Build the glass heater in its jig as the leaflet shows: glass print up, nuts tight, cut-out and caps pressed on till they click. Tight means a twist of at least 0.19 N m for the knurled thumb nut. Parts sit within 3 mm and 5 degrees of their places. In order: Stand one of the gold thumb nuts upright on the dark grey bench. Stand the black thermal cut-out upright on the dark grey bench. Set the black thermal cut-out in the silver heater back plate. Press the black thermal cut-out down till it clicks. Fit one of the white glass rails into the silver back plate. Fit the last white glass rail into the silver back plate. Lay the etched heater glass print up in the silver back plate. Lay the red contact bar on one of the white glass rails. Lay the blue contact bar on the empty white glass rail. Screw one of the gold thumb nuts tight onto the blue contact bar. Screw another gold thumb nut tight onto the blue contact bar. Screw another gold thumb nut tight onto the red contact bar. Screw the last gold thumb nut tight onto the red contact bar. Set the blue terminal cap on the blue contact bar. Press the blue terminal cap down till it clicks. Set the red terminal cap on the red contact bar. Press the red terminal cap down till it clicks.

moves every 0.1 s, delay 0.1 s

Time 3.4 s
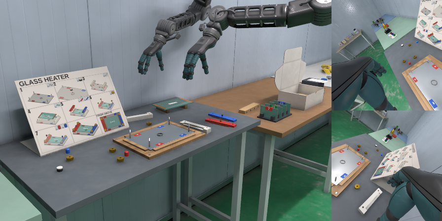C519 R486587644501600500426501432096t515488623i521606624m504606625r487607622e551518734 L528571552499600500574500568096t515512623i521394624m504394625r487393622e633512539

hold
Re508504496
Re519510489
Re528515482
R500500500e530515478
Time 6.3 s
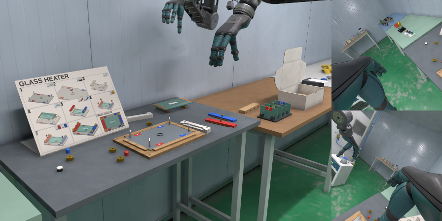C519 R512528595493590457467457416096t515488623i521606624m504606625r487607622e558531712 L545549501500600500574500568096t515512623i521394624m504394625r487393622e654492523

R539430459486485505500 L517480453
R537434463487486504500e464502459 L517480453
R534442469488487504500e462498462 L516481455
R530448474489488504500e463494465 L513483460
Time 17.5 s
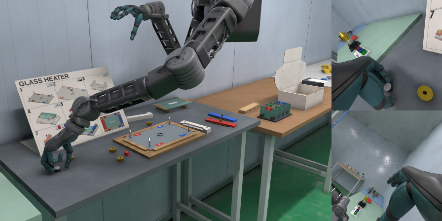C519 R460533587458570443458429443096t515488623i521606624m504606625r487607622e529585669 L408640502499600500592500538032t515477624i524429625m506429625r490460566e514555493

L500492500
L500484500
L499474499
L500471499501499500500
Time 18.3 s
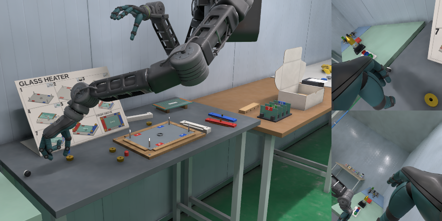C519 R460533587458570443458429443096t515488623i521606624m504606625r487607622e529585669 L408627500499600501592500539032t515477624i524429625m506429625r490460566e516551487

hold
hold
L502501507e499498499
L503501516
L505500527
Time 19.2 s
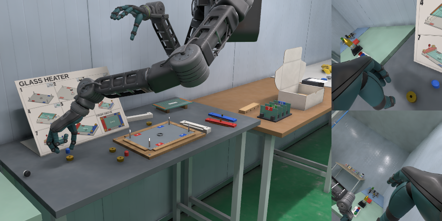C519 R460533587458571443458429443096t515488623i521606624m504606625r487607622e529585669 L411627513499600501592500539032t515477624i524429625m506429625r490460566e516553489

L504500518
L502501508
L501500503
hold
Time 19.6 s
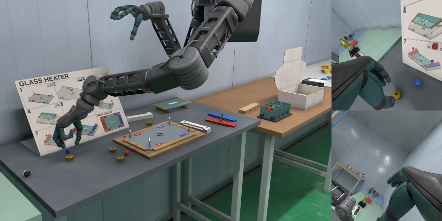C519 R460533587458571443458429443096t515488623i521606624m504606625r487607622e529585669 L413627522499600500592501539032t515477624i524429625m506429625r490460566e516555491

hold
L496507501
L492515502501500500500
L492522503
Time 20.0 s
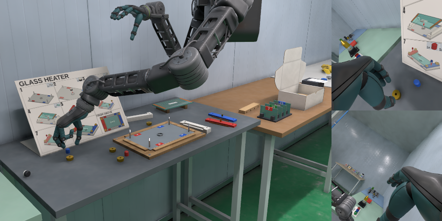C519 R460533587458570443458429443096t515488623i521606624m504606625r487607622e529585669 L413628522499600500592501539032t515477624i524429625m506429625r490460566e515555491

L495524501
L499523500
L500519500e496503507
L500511501500500500500
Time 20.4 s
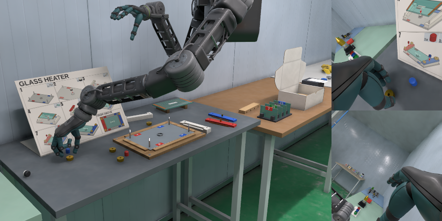C519 R460533587458571443458429443096t515488623i521606624m504606625r487607622e529585669 L410637523499600501592500539032t515477624i524429625m506429625r490460566e513558497

hold
L500500500
hold
Lt500495500i500505500m500505500
hold
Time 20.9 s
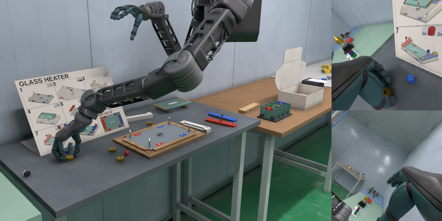C519 R460533587458571443458429443096t515488623i521606624m504606625r487607622e529585669 L410640523499600501592500539032t515477624i524430625m506429625r490460566e512559498

Lt500495500i500505500m500505500
Lt500496500i500505500m500505500
Lt500496500i500505500m500505500
Lt500501500i500505500m500501500
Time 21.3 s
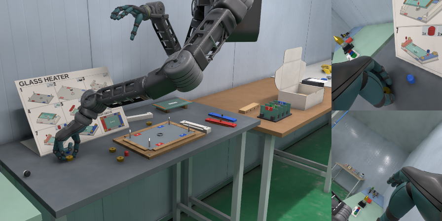C519 R460533587458571443458429443096t515488623i521606624m504606625r487607622e529585669 L410640523499600501592500539020t515471624i524437625m506436626r490460566e512559498

Li500505500
Li500505500
Li500505500
Li500505500
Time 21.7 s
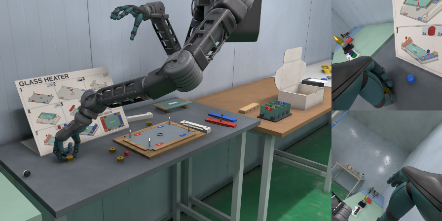C519 R460533587458571443458429443096t515488623i521606624m504606625r487607622e529585669 L410640523499600501592500539018t515472624i524443626m506436626r490460566e512559498

Li500505500
Lt500497499i500501499m500502499
Lt500492499i499502499m500505499r500500499
Lt500490498i499502499m500505498r500500497
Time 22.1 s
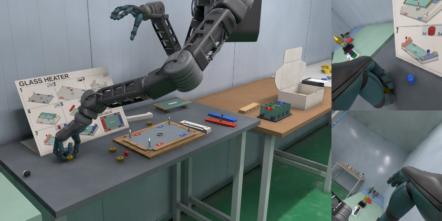C519 R460533587458571443458429443096t515488623i521606624m504606625r487607622e529585669 L410640523499600501592500539014t515471624i524447625m506436625r490460566e512559498

Lt500495499i500501500m500504499
Lr500500497
Lr500500497
L500497500t499495499m500505498
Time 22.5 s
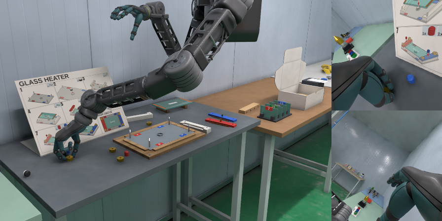C519 R460533587458571443458429443096t515488623i521606624m504606625r487607622e529585669 L410640523499600501592500539012t516469624i523449625m506437626r490460563e512559498

L500494500i500501500r500499497
L500487500
L501479500500499500500t499494499
L505467502500498500500m500506498r500499499
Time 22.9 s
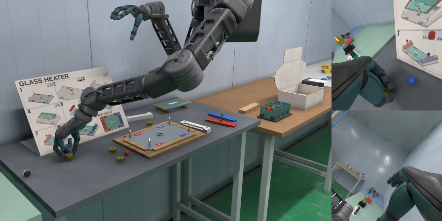C519 R460533587458571443458429443096t515488623i521606624m504606625r487607622e529585669 L410636523499600501592500539011t516469624i523449625m506437626r490459559e513558497

L513458508500497500500i499501499r500499499
L530459517500496499500t500493498m500507498
L546467526500494499500t500492498i500502500r500500499e519494480
L558481532500493499500t500492498i500502500r500500498e521500485
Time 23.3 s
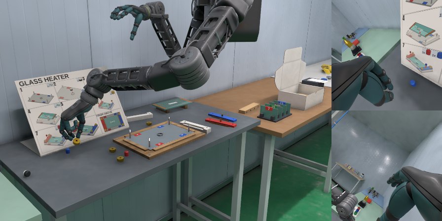C519 R460533587458570443458429443096t515488623i521606624m504606625r487607622e529585669 L419620527499600501590500543003t515464623i523450624m506442624r490458558e517555490

L562493535500492500500t500494498i500503499m500502499r500499498e521506492
L564500536500491499500t499501502i501499501m500502502r500502509e519511498
L564501536500490499500t500501502m500502502e516514503
L564501536499490499500t500500502m500502502e515517507
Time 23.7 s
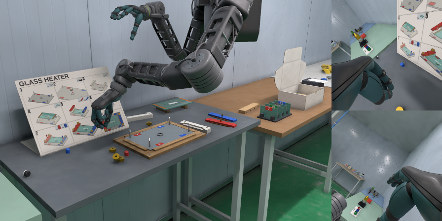C519 R460533587458571443458429443096t515488623i521606624m504606625r487607622e529585669 L444617541499600501585500553000t515462624i524450625m506445625r490459562e525556485

L564501537499491500500t500496500m500505500e514519511
L548502528500493499500t500495500
L523502514t500496499i499502499m500502499r500500499
Lt501492497i498504498m499504498r500500497
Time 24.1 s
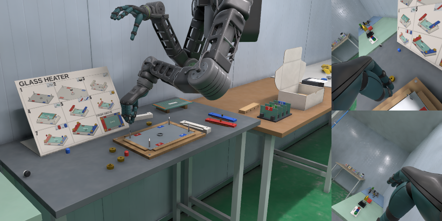C519 R460533587458571443458429443096t515488623i521606624m504606625r487607622e529585669 L466617553499600501578500563000t515459625i524449626m506449626r490460566e531563488

L499500499t501492497
Lt501496499i500502500m500502499r500500497
Lr500500497
Lt501502500i501495501m500503497r500500498
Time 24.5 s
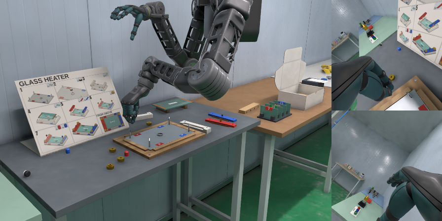C519 R460533587458571443458429443096t515488623i521606624m504606625r487607622e529585669 L466617553500600501578500563000t515458624i524450626m506449625r490460563e531563489

Lt500517503i501479504m499510486r501500500
Lt500529503i498459502m498513469r500500502
Lt500539501i494455499m501507461r500500504
Lt501533498m501498468r500500504
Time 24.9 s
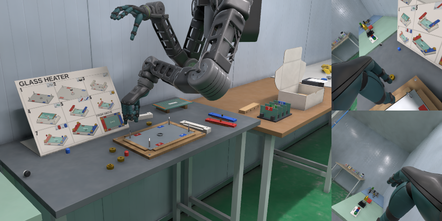C519 R460533587458571443458429443096t515488623i521606624m504606625r487607622e529585669 L466617553500600501578500563022t515479627i524423630m505462601r490460563e531563489

Lt500526495i495480495m501496484
Li496490496
Lm500498497
Lm500498497
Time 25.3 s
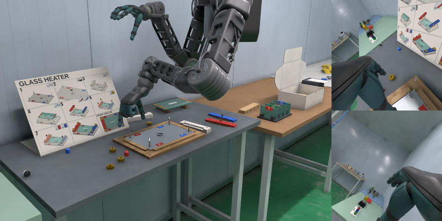C519 R460533587458571443458429443096t515488623i521606624m504606625r487607622e529585669 L466617553500600501578500563066t515510623i516399625m506458577r490460566e531563489

Lt500501500
hold
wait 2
L499500492501500501500t500492501i500503500
L497500483503501502500t500483501i500511500
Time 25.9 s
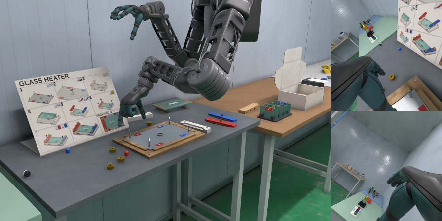C519 R460533587458571443458429443096t515488623i521606624m504606625r487607622e529585669 L466617553500600501578500563069t515512623i515399625m506457575r490460566e531563489

L496500470505502502500
L494501462506502502500t500487500
L493501457507502503500t500486500i500508499
L492501455507503504500t500486500i500512500
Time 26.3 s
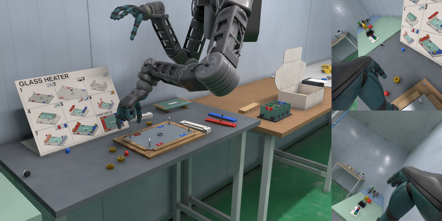C519 R460533587458570443458429443096t515488623i521606624m504606625r487607622e529585669 L464617543497600507579498561046t515495624i516410625m506457575r490460566e537556480

L493501454507503504500t500488500i500513500
L493501454508502504500t500501500i500504500e518459475
L492501455508502504500t500497500i500504500m500500499r500500499
L492500454508503504500t500499500i500504500r499500500
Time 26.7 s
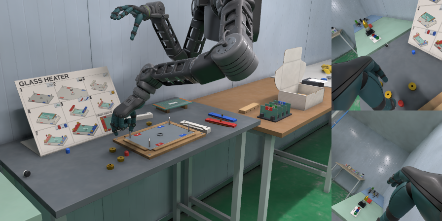C519 R460533587458570443458429443096t515488623i521606624m504606625r487607622e529585669 L461618525493598517581496558027t515482624i516423625m506457575r490460566e546541468

L493503455510504505500t500497500r499500500
L493505455512504507500i500501500r500500501
L493512456515505509500t500494499i500505499m500500499r501500499
L493517460517506511500t500499500i499502500m500500501r501500500
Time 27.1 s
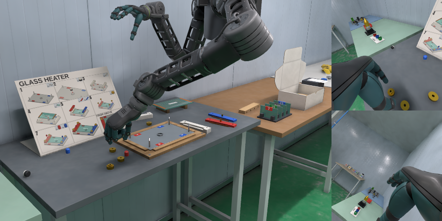C519 R460533587458570443458429443096t515488623i521606624m504606625r487607622e529585669 L457619507487594531584494553024t515481624i516426625m506457574r489460566e552527463

L495522472518506512500t500495499i500506499m500500499r500500499
L498525486519506513500t500499500i500501500m500500501r500500501
L500527494519506512500t500501500i500499500
L502525495518505512500
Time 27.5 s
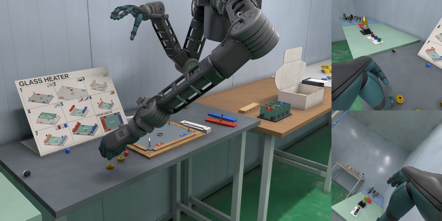C519 R460533587458570443458429443096t515488623i521606624m504606625r487607622e529585669 L455628495476578557590496543018t515476624i516430625m506457573r490460566e557535465

L501518496515504511500
L501510499509502507500
L500503501
hold
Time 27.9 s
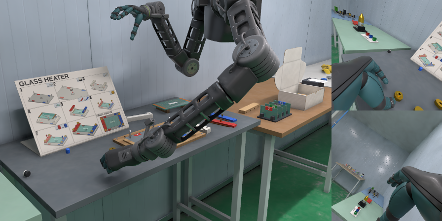C519 R460533587458571443458429443096t515488623i521606624m504606625r487607622e529585669 L455634495471564571592499539021t515478624i515428625m506457574r490460566e559545469

hold
hold
L499500501
L497504505
L495509511
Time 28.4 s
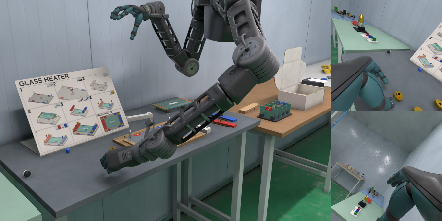C519 R460533587458571443458429443096t515488623i521606624m504606625r487607622e529585669 L455634495470564571592500539021t515478624i515428625m506457574r490460566e560546470

L493513516500500501500
L492514517
L493513515
L494510512
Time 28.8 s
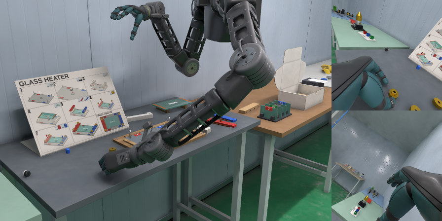C519 R460533587458571443458429443096t515488623i521606624m504606625r487607622e529585669 L453639500470563571592501539021t515478624i515428625m506457574r490460566e558551473

L497506507
hold
hold
Lt500496500i500504500
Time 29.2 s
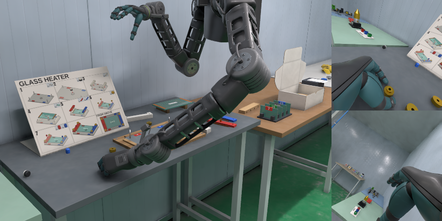C519 R460533587458570443458429443096t515488623i521606624m504606625r487607622e529585669 L451641504470564571592501539021t516478624i515428625m506457574r490460566e556554475

hold
L500495500
L500490500t499497500i500504500
L500487500
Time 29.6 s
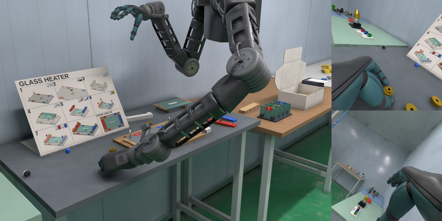C519 R460533587458571443458429443096t515488623i521606624m504606625r487607622e529585669 L451640504470564571592501539015t516475624i515432625m506457574r490460566e557554475

L500489500499500499500t499497500i499504500
L498491502489500495500i500504500
L494493503478500491500t500497500i500504500
L493494503473500489500t500497500i500504500
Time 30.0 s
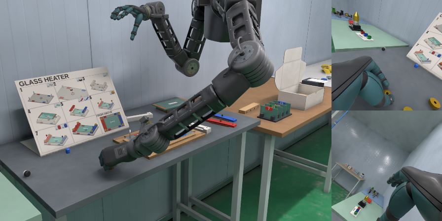C519 R460533587458571443458429443096t515488623i521606624m504606625r487607622e529585669 L451636504472572564592500539010t515472624i515436625m506457574r490460566e557549471

L495496502472499488500t500497500i500504500e472471489
L497497502471499487500t500497500i500504500e476484496
L498499505471500486500t500497500i501505500
L496498505471501487500t500502500i501505500
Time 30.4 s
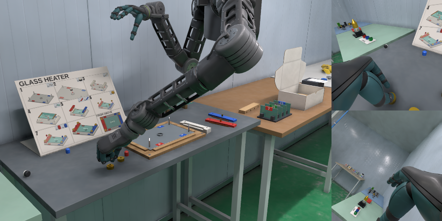C519 R460533587458570443458429443096t515488623i521606624m504606625r487607622e529585669 L449635504486594530592501539004t515468624i516441625m506457574r490460566e547538467

L495498505471501487500i501505500
L495499505471500487500i500505500
L495500505471499487500t500501500i500504500
L495501504470500487500t500495499i500504498m500500499r500500499e466521524
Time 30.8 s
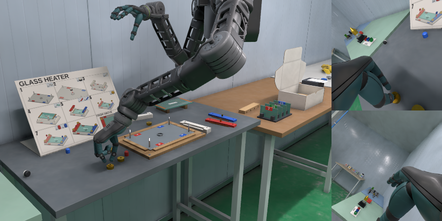C519 R460533587458571443458429443096t515488623i521606624m504606625r487607622e529585669 L448635504504599490592500538003t515470624i516447626m506457574r490460566e537542471

L494501504470500487500t500497501i500502500m500499500
L494501504471500487500t500496501
L495502504472499488500t500497501m500500501
L497505502481500492500t500494500r500500501
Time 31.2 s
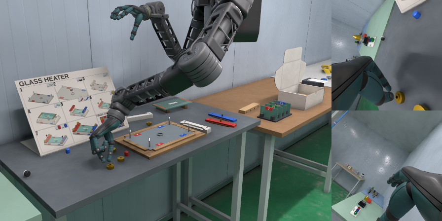C519 R460533587458571443458429443096t515488623i521606624m504606625r487607622e529585669 L446635505520585452592500538000t515467625i517449625m506456574r490460566e524551482

L499509501t500493500
L501512498498500499500t500494500
L501512499
L500508501t501494498i501506498m500500499r500500499
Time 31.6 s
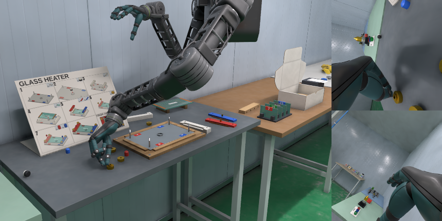C519 R460533587458570443458429443096t515488623i521606624m504606625r487607622e529585669 L446638504524577441592500538000t514460625i516448626m506456575r490460566e518555489

L501505501t503490496i502511496m500500497r500500497
Lt504489495i502513495
Lt504492497i502510496m500500497r500500497
Lt504497500i501504499m500500497r500500497
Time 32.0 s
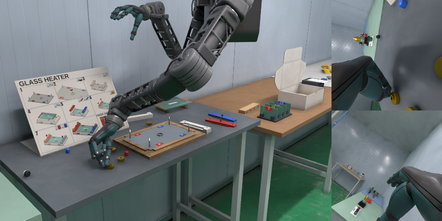C519 R460533587458570443458429443096t515488623i521606624m504606625r487607622e529585669 L446639505525577441592500538000t511458623i517450625m506456572r490460563e518556490

L501497500t504498499m500500497r500500497
L501491501m500500497r500499498
L504486502i501504499
L508485504
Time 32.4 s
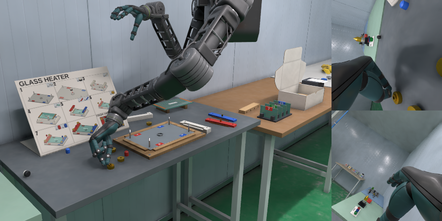C519 R460533587458571443458429443096t515488623i521606624m504606625r487607622e529586669 L446637505524577442592500538000t513461624i517450625m506456568r490459560e518556489

L511491505t502496499
L510498505e501497497
L506501503
Li500502499
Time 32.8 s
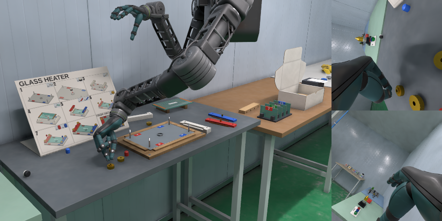C519 R460533587458570443458429443096t515488623i521606624m504606625r487607622e529585669 L450634507524577442592500538000t513461624i518450625m506456568r490459560e520554487

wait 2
Lt502496499i500500499m500500501r500500501
Li500499500
Lt502496499m500500502
hold
Lr500500501
Lt501497499i500498501
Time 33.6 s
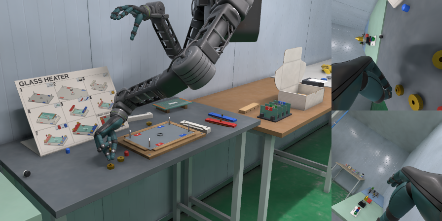C519 R460533587458571443458429443096t515488623i521606624m504606625r487607622e529585669 L450634507524577442592500538000t513462624i518452625m506456570r490459561e520554487

Lt501504500i499490502m500500502r500501502
Lt501514500i498480502m500500504r500501503
Lt501519500i498475502m500500504r500501504
Li498480500
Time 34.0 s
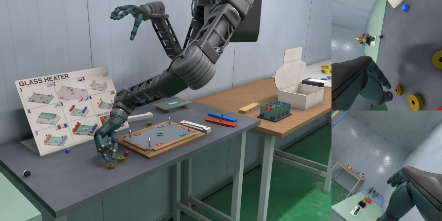C519 R460533587458571443458429443096t515488623i521606624m504606625r487607622e529585669 L450634507524577442592500538007t514470624i517439627m506456573r490460564e520554487

Li499491499
Lt500502500i499498498
Lt501500500i500501499
hold
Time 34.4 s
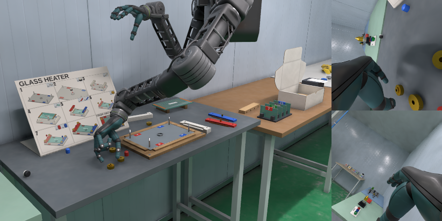C519 R460533587458571443458429443096t515488623i521606624m504606625r487607622e529585669 L450634507524577442592500538024t514481624i515426626m506456574r490460566e520554487

Lt501499500i500501500
L500501500
L500505500
L500510500
L500514500t500499500i499501499
L500514500
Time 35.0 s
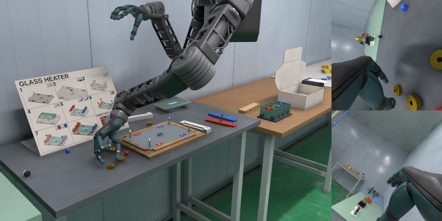C519 R460533587458571443458429443096t515488623i521606624m504606625r487607622e529585669 L450636507524577442592500538023t515480624i515426626m506456574r490460566e519555488

L500512500i500501500
L500509500500500501500
L500505500
hold
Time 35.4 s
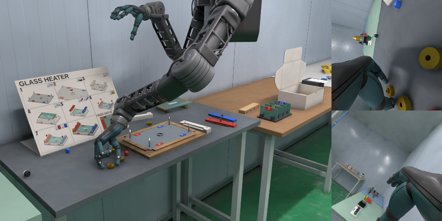C519 R460533587458571443458429443096t515488623i521606624m504606625r487607622e529585669 L450641507524577442592500538022t515479624i515427625m506456574r490460566e519557490

L501502500
Lt501500501
Lt501496501i500505500
hold
Lt501494500i500506500
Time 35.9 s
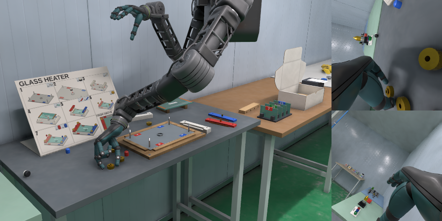C519 R460533587458570443458429443096t515488623i521606624m504606625r487607622e529585669 L450641507524578441592501539019t513478625i515430626m506456574r490460566e519557490

Lt502493500i501506500
Lt502493500i501507500
Lt502493500i501508500
Lt501493499i501508499
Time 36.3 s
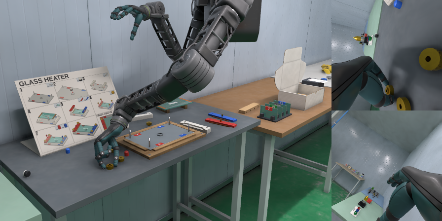C519 R460533587458570443458429443096t515488623i521606624m504606625r487607622e529585669 L449641507524578441592501538011t514472625i515434626m506456574r490460566e519557490

Lt501496499i501505499
Lt502493498i502509497m500500499r500500499
Lt502489497i502514496m500500497r500500497
L502501501t502487496i502515495
